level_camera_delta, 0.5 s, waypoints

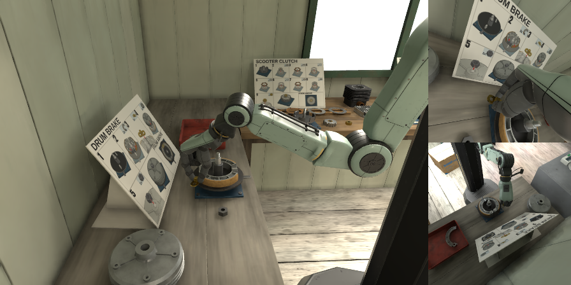R -56 474 704, 0 100 0, -86 0 50, 0, tips 19 42 148, 22 69 150, 8 53 77, -13 50 69. Camera 575, 0 45 89, 100 0 0

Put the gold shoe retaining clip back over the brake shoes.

R512488590500447500499t501514496i502486495m500500499r500502499
